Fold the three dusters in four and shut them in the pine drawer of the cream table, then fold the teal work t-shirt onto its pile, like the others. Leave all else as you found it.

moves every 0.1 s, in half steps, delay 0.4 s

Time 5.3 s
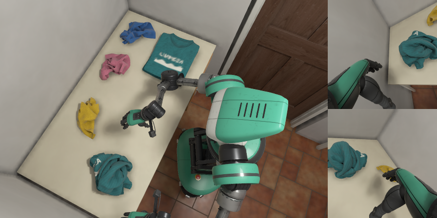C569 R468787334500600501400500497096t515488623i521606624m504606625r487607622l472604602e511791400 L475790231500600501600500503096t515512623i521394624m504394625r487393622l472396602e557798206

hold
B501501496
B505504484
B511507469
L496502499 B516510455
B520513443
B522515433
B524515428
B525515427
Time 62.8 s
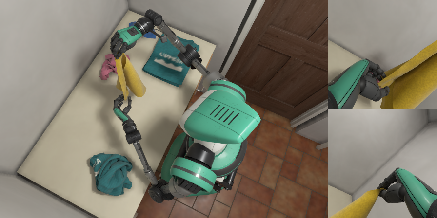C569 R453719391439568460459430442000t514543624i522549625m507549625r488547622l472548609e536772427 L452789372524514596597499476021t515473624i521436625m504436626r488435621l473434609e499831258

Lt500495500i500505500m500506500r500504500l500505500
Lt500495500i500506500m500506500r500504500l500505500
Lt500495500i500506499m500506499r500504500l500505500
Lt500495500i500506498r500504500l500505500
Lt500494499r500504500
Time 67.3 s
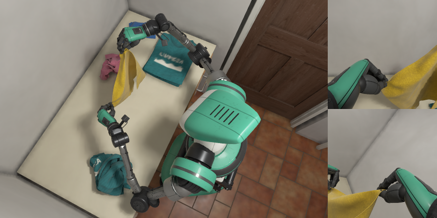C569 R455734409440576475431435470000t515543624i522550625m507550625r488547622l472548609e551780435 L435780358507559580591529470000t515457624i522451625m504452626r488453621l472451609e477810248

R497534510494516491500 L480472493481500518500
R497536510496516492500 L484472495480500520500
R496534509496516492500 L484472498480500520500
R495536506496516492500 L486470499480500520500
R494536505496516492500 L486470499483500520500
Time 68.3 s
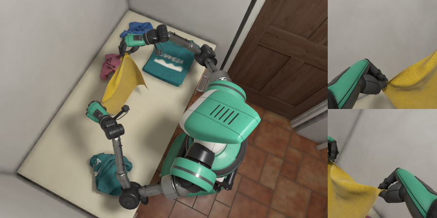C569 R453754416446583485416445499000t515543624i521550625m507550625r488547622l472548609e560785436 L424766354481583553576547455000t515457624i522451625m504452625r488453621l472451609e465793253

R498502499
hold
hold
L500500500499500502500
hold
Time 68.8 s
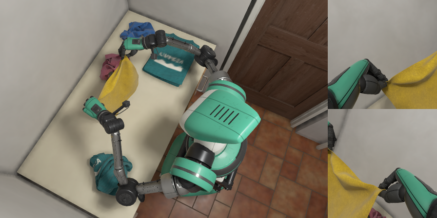C569 R452761417449585488414450509000t515543624i521550625m507550626r488547622l472548609e561786436 L421761354471586543571550449000t515457624i522450625m504453625r488453621l472451609e463787256

hold
hold
hold
hold
R503500500
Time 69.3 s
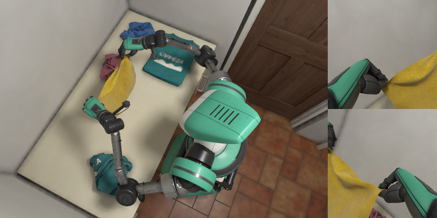C569 R452761417449585488414450509000t515543624i521550625m507550626r488547622l472548609e560786436 L421761354470585542570550449000t515457624i522450625m504453625r488453621l472451609e463787256

hold
hold
hold
hold
hold
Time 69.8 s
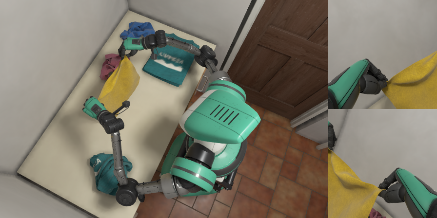C569 R452761417449585488414450509000t515543624i521550625m507550626r488547622l472548609e561786436 L421761354470585542570550449000t515457624i522450625m504453625r488453621l472451609e463787256

hold
hold
hold
hold
hold
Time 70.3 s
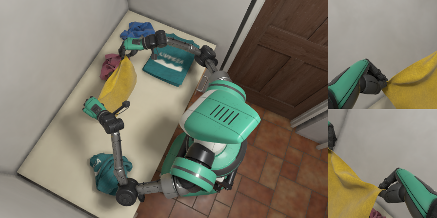C569 R452761417449585488414450509000t515543624i521550625m507550626r488547622l472548609e561786436 L421761354470585542570550449000t515457624i522450625m504453625r488453621l472451609e463787256

hold
hold
hold
hold
hold
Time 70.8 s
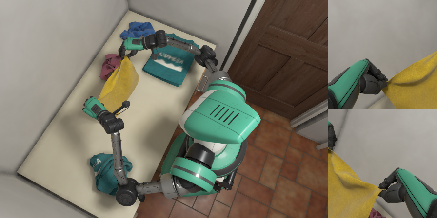C569 R452761417449585488414450509000t515543624i521550625m507550626r488547622l472548609e561786436 L421761354470585542570550449000t515457624i522450625m504453625r488453621l472451609e463787256

hold
hold
R496494505 L496494502
R491490508 L490490503500502500500
R489486512 L483486502
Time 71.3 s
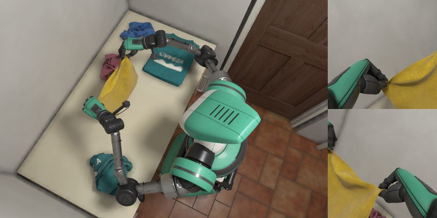C569 R452761417449585488414450509000t515543624i521550625m507550626r488547622l472548609e561786436 L421761354470585542570550449000t515457624i522450625m504453625r488453621l472451609e463787256

R485482516 L476482502
R484480518499500502500 L476480502
R484480518 L476480502
R488484516 L482484501i496522489
R493488512 L486488499
R497494508
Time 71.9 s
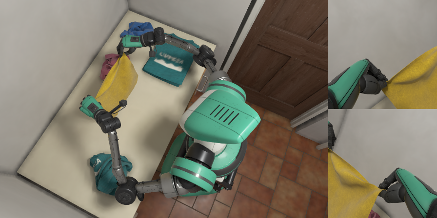C569 R449758420449585488414450509000t515543624i521550625m507550626r488547622l472548609e558785436 L417758354471585543570550449000t515457624i522450625m504453625r488453621l472451609e462785258

L495496496
hold
hold
hold
hold
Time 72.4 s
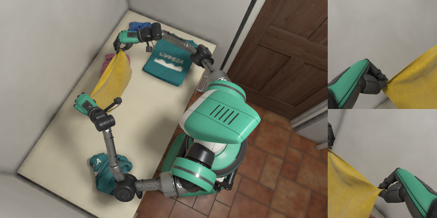C569 R446755422449585487414450509000t515543624i521550626m508550626r488547622l472548609e554783435 L413755355471585543570550448000t515457624i522450625m504453625r488453621l472451609e461783260

hold
hold
hold
hold
hold
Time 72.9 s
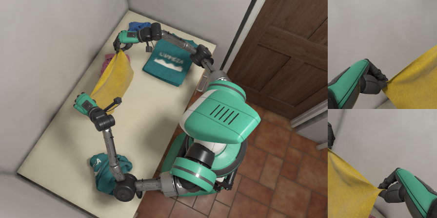C569 R446755422449585487414450509000t515543624i521550626m508550626r488547622l472548609e554783435 L413755355471585543570550449000t515457624i522450625m504453625r488453621l472451609e461783260

hold
hold
hold
hold
hold
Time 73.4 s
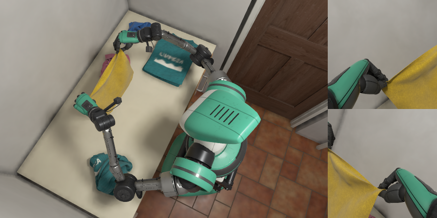C569 R446755422449585487414450509000t515543624i521550626m508550626r488547622l472548609e554783435 L413755355471585543570550449000t515457624i522450625m504453625r488453621l472451609e461783260

hold
hold
hold
hold
hold
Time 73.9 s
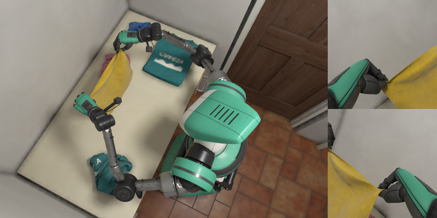C569 R446755422449585487414450509000t515543624i521550626m508550626r488547622l472548609e554783435 L413755355471585543570550449000t515457624i522450625m504453625r488453621l472451609e461783260

hold
hold
hold
hold
hold
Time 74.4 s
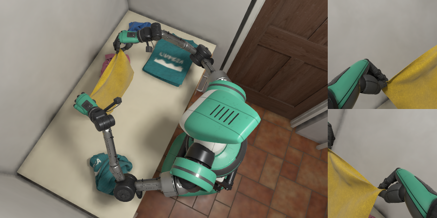C569 R446755422449585487414450509000t515543624i521550626m508550626r488547622l472548609e554783435 L413755355471585543570550449000t515457624i522450625m504453625r488453621l472451609e461783260

R507508500501502498500 L503506492
R512518494502502494500 L510514487497502498500
R516530485500502490500 L518522483494504495500
R522540481500502490500 L522526481493504492500e505504474
R527544480501502488500e530506507 L527532480493502492500
R530542483501502488500 L530534483493502492500
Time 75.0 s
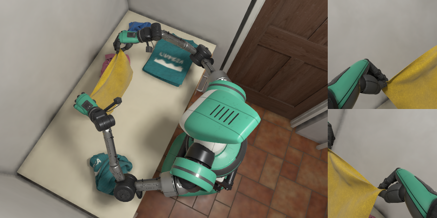C569 R446755422449585487414450509000t515543624i521550626m508550626r488547622l472548609e554783435 L414755355471585543570550449000t515457624i522450625m504453625r488453621l472451609e461783260

R534540485500500487500 L533536482490502493500
R535540484500500487500 L533538482490502493500
R535538484500500487500 L534538481492502491500
R535538484501502488500 L534540481492502491500
R538538483502502487500 L534540481490502493500
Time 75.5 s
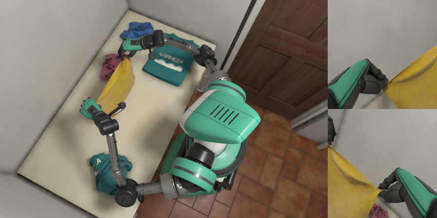C569 R451764418456589488410457510000t515543624i521550626m508550626r488547622l472548609e560785436 L419762352476589540571544445000t515457624i522450625m504453625r488453621l472451609e462785254

R538538483501500486500 L537540480489502492500t505465480
R538538483500500487500 L537540480489502492500
R538540483500500487500 L534540481492502491500
R538540483502500487500 L534540481492504491500
R538540483502502487500 L534540481490504493500
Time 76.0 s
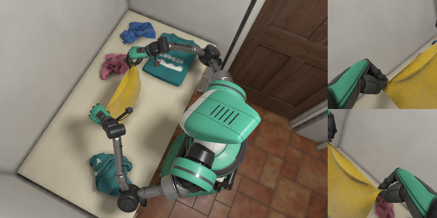C569 R461776413466593489406467510000t515543624i521550626m508550626r488547622l472548609e568787438 L429773347483593533572534440000t515456624i522450625m504453625r488453621l472451609e465788249

R536540485501502488500 L536540482488504493500
R536540485501500488500 L534540481488502493500
R536540485501500486500 L534540481490502493500
R536540485501500486500 L534540481490504493500
R536540485502500487500 L534540481490504493500
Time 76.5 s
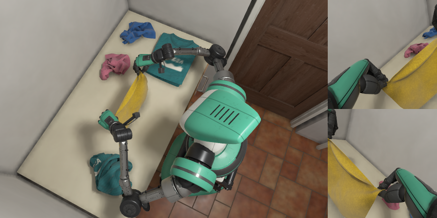C569 R470785408475596489404476510000t515543624i521550626m508550626r488547622l472548609e575787438 L438782342490596527573525436000t515456624i522450626m504452625r488453621l472451609e468791243

R536540485502500487500 L533540482490504493500
R536540485502502487500 L533540482489504494500
R536540485501502488500 L534540481488504493500
R536540485501500488500 L534540481489504492500
R534540485502500487500 L532538481490504493500
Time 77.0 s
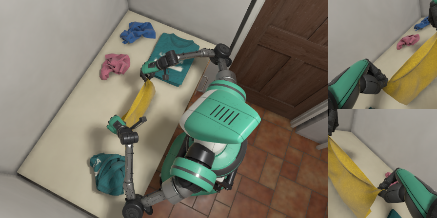C569 R480796403486598490401487510000t515543624i521550626m508550626r488547622l472548609e583786439 L448794338497598518572514432000t515456624i523450626m504452625r488453621l472451609e471793239

R528534489501500488500 L526532485491502496500
R522524491502500491500 L520524487492502497500
R514512498 L510514493
hold
R503502502
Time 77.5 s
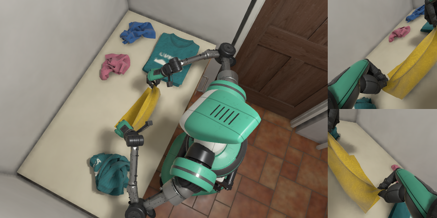C569 R489807399496600491401497511000t515543624i521550626m508550626r488547622l472548609e588784438 L457804333504599509570504429000t515455624i523450626m504452626r488453621l472451609e474795234

hold
hold
hold
hold
hold
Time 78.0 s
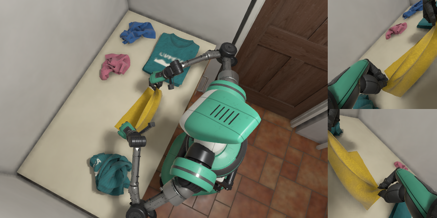C569 R492810398499600491401500510000t515543624i521550626m508550626r488547622l472548609e590783438 L460808332505600506569501428000t515455624i523450626m504452626r488453621l472451609e474796233

hold
R511504496503494500500 L504500495
R521508488504486501500 L506500495498498499500
R532512484507476500500 L511502496497496500500
R535516484507468500500 L511504498
R532520484508466499500 L509506502497496500500
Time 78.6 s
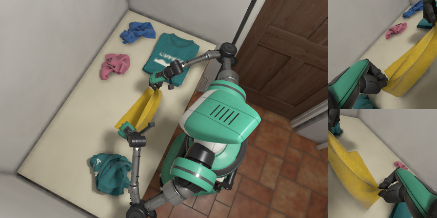C569 R492810398499600491401500510000t515543624i521550626m508550626r488547622l472548609e590783438 L460808332505600506569501428000t515455624i523450626m504452626r488453621l472451609e474796234

R526518489508466499500 L508506503
R515516494507470500500 L504508505497496500500
R506516499504474501500 L497508508499496502500
R494514505502480501500 L488512513499496502500
R487514510500484500500 L477516520499496502500
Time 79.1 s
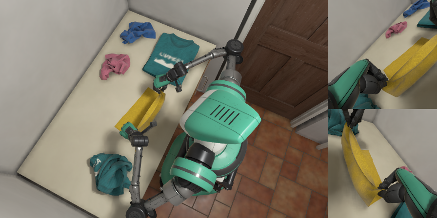C569 R499814394500600497401500488000t515543624i521550626m508550626r488547622l472548609e597776438 L462809332505600505571500430000t515455624i523450626m504452625r488453621l472451609e474796234

R481512516500486500500 L466520525496496502500
R476510519500488500500 L458520529
R472510521500488500500 L458524529499498502500
R472512521500488500500 L458524529499496502500
R474516521501488498500 L462526527498496503500
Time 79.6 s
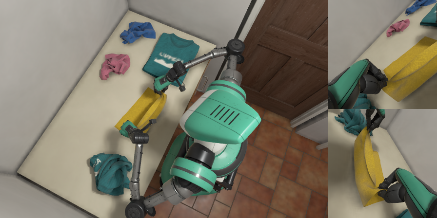C569 R499817394499600501405500469000t515543624i521550626m508550626r488547622l472548609e598776438 L461811334505600504573500432000t515456624i523450626m504453625r488453621l472451609e473798238

R476518519503490500500 L468526523498496503500
R476520519502492501500 L470528520498496503500
R474524521500492500500 L470530520500496503500
R474528521500492500500 L473534520499496502500e496504515
R473530520502492501500e478518496 L474536518498496503500
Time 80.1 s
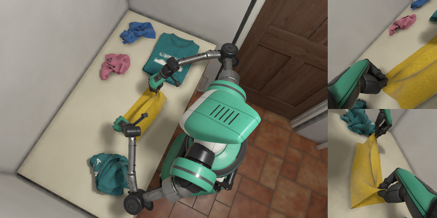C569 R492821400500600500410500457000t515543624i521550626m508550626r488547622l472548609e592785438 L449818343503600502575499434000t515455624i523450626m504453625r488453621l472451609e471801246

R476532519502492501500 L475536516498494503500
R477532520502492501500 L476536515
R480534517500492500500 L479538514
R482534514500494500500 L480538513
R487530510500496500500 L486534509
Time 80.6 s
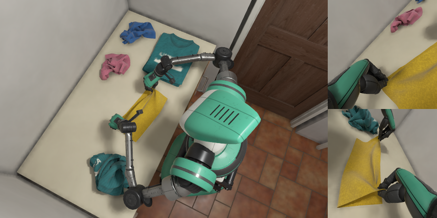C569 R486827404500600500413500451000t515543624i521550626m508550626r488547622l472548609e585791437 L443826348502600500577499437000t515455624i523450626m504453625r488453621l472451609e470802251

R491522508502496501500 L491524506
R498512506 L494512501
L498504499499498502500
R502500501
hold
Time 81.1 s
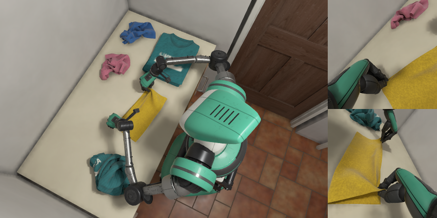C569 R479836409500600500416500445000t514543624i521550626m508550626r488547622l472548609e581796435 L437836352501600500579499438000t515455624i523450626m504453625r488453621l472451609e471805255

hold
hold
hold
R500504503 L498504499
R499508504 L496510502
R498516506 L495518504
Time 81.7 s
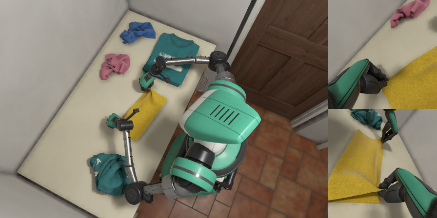C569 R479838409500600501417500444000t515543624i521550626m508550626r488547622l472548609e580797434 L436838353500600499579499439000t515455624i523450626m504453625r488453621l472451609e472806256

R497520508 L495522506
R495518506 L496520505
R498512506 L498514503
hold
R502502501
hold
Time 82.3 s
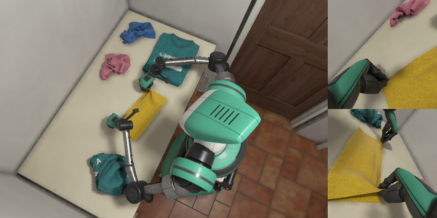C569 R478841410500600501417500444000t515543624i521550626m508550626r488547622l472548609e580798434 L435841354501600499579499439000t515455624i523450626m504453625r488453621l472451609e472807257

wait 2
Ri497478489l500501500 Lt505467481
Rt504524488i498487494m497496497r499506500l499506501 Lt503477488i497513494m501504496r499495501l499496501
Rt501499498i500505499m497508499r500512500l499515501 Lt501500497i499499498m500490499r499486501l499488501
Rt501481501i500516500m499515500r500521500l500520500 Lt500517501i499490499m500484500r500483500l500481501
Rt502478500i500518500m499518500r501514500 Lt499521502i499485501m501487500r501489499l501486500
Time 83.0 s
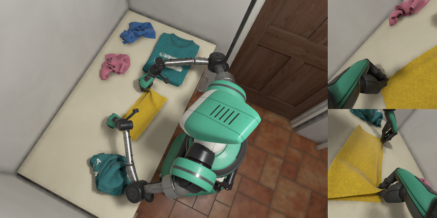C569 R477843411500600501417500444000t514543624i521550626m508550626r488547622l472548609e579799434 L435843354500600499579499439000t515455624i523450626m504453626r488453621l472451609e473807257

Rt501482501i500516500m499514501r500509499 Lt500520502i498484500m501488500r500492500l501495499
Rt500494500i500507500m499506500r500505500l501505500 Lt500507500i499492500m500494500l501497499
Ri500501500l501503500 Lt500501500i500498499
Ri500499500r500502500 Lt500498500i500501500r500499500
Lt500498500i500501500
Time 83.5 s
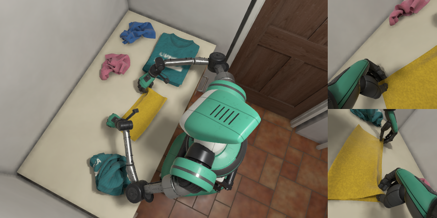C569 R478843411500600501417500444013t515533624i521561625m505561625r487564622l471566610e579799434 L435843354500600499579499439007t515464623i522443625m504440625r487438622l471435611e473807257

hold
hold
R506496509t500496500i500504500m500504500r500504500l500504500 L500480500502508501500t500503500i500497500m500497500r500497500l500496500
R514494521 L498462499502516501500
R523490530498500499500t500497500 L498446496500524500500
R526486535497500500500 L501444496500530500500
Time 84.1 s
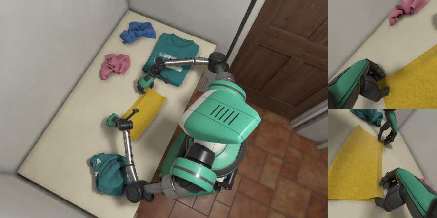C569 R478843411500600501417500444033t515523624i521570625m504571625r487571621l473573609e579799434 L435843354500600499579499439027t515474624i521432625m504432625r487432622l473430610e473807257

R528482536 L500458493501534498500
R527482530499502502500 L503478492501534498500
R524480525498504503500 L507488490500534500500
R520478523498504503500 L512490487500534500500
R520476523499504502500 L518490486500536500500
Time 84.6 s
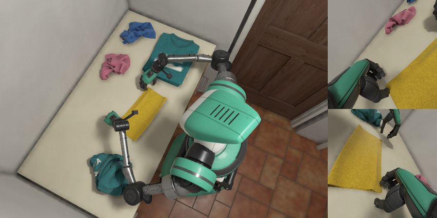C569 R482841418500600500417500444040t515519624i521574625m504574625r487575621l472577609e584795435 L435832354500600500566500425032t515477624i521430625m504429625r487429622l473427610e470803255

R522474521499504502500 L519490484500536500500
R521472518498504503500 L521492486501534498500
R520472517498504503500 L522494484500534497500
R520472517498504503500 L522496484498534499500
R520472517 L519496484500534500500
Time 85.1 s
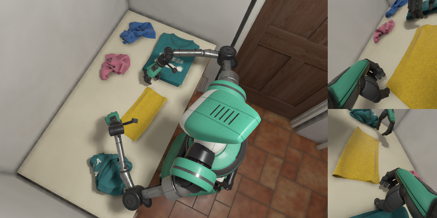C569 R488835424497600498415497447040t515519624i521574625m504575625r487575621l472577609e592788437 L438829351499600500538500408033t515477624i521430625m504429625r487429622l473427610e470800250

R521470516498502503500 L518496486500536500500
R524470515498504503500 L517498488500536497500
R525470516498506503500 L514500491500534497500
R526472515498508503500 L510502493500534500500
R530472513498510503500 L508504493500536500500
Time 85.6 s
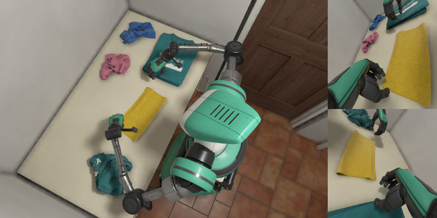C569 R494827429494600497414493450040t515519624i521574625m504575625r487575621l472577609e598778438 L443827347500600501508501400033t515477624i521430625m504429625r487429622l473427610e470799246

R533472512496512505500 L506506495498536499500
R534470511498512506500 L506510495500534500500
R537472510498512506500 L506514495500534500500e493498512
R541470508496512505500 L506518495498534499500
R540472507496512505500 L504518498498534499500
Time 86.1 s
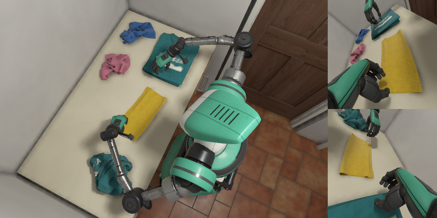C569 R501820432490599495411489456040t515519624i521574625m504575625r487575621l472577609e605757436 L446828345500600501475501403033t515477624i521430625m504429625r487429622l473427610e470799247

R534476505498510503500 L503516500500528500500
R525484504499506502500 L503512500500520500500
R513490500e514500491 L501506498500510500500
hold
R500500500
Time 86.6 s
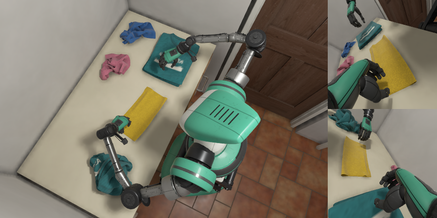C569 R510812434484599494407483466040t515519624i521574625m504575625r487575621l472577609e614742428 L448832344500600500446500416033t515477624i521430625m504429625r487429622l473427610e468799252

hold
L500502500
L501510498
L501522498
L500534500
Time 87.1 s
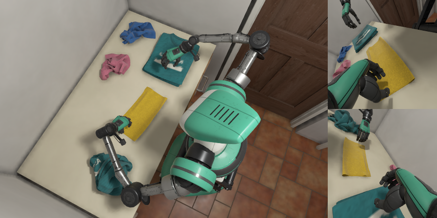C569 R513811434484598494407483468040t515519624i521574625m504575625r487575621l472577609e618740425 L448833343500600500441500419033t515477624i521430625m504429625r487429622l473427610e468799254

L500542500
L500538500
L501528498
L500514500
hold
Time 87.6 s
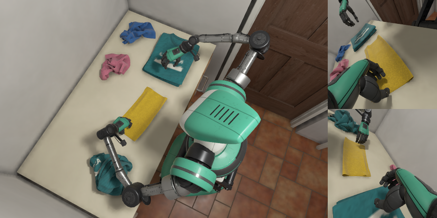C569 R513811434484599494407483468040t515519624i521574625m504575625r487575621l472577609e618740425 L448839343500600500441500419033t515477624i521430625m504429625r487429622l473427610e469801253

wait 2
L501500498
L501504498
L500506500
L500506500
L500506500
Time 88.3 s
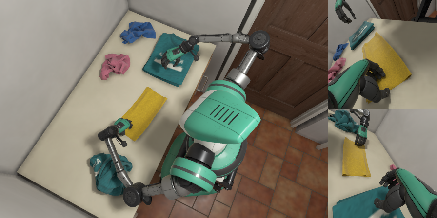C569 R513811435484599494407483468040t515519624i521574625m504575625r487575621l472577609e618740425 L448844343500600500441500419033t515477624i521430625m504429625r487429622l473427610e470803253

hold
L498508499
Li500499501m500499501
hold
Li500498501
Li500498500
hold
Lm500498500
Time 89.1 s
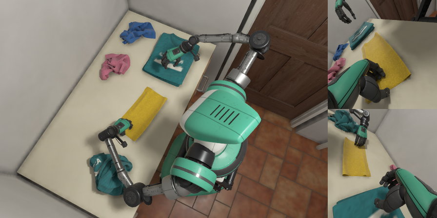C569 R513811434484598494407483468040t515519624i521574625m504575625r487575621l472577609e618740425 L448845343500600501441501419032t515477624i521430625m504430625r487429622l473427610e470803253

Lt500495500i500504500m500504500r500506500l500504500
L500506500
Lm500504500r500506500l500504500
Lt500496500i500504500m500505500r500506500l500505500
L498508496i500504500r500506500l500505500
Lt500496500i500504500m500505500r500506500l500506500
L498506496t500496500i500505500m500505500r500506500l500506500
Lt500496500i500505500m500505500r500506500l500506500
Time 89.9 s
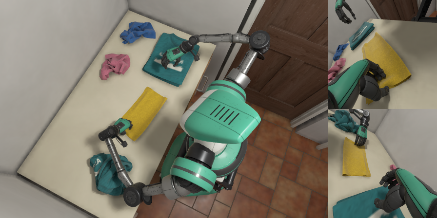C569 R513811435484598494407483468040t515519624i521574625m504575625r487575621l472577609e618740425 L448845344501600501441501419024t515472624i521433625m504434625r487436622l472431610e470803254

Lt500495500i500505500m500505500r500506499l500506500
Lt500495500i500506500m500505500r500506499l500506500
Lt500494500i500502500m500505500r500506500l500506500
Lt500494500i500501499m500505500l501506500
Lt500493500m500506500l501506499
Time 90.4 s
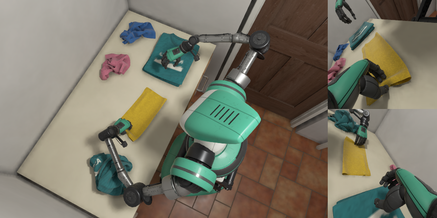C569 R513811435484598494407483468040t515519624i521574625m504575625r487575621l472577609e618740425 L448845344500600501441501419014t515468625i521437626m504441625r487446622l472441610e470803253

Lt500492499m500506499
Li500502500m500502499r500497500l500499500
Lt502481493i500509498m500505497l500497500
Lt504468485i499516494m501509495r500498500
Lt506461478i499520491m501512494
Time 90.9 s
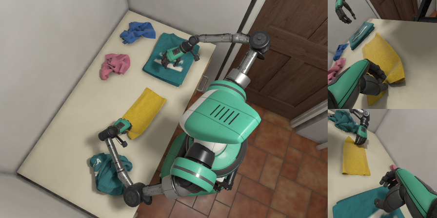C569 R513811434484598494407483468040t515519624i521574625m504575625r487575621l472577609e618740425 L448845344500600501441501419005t515463626i521439625m504446626r487453622l473450609e470803253

Lt506463479
hold
hold
Li495518492m502513494
hold
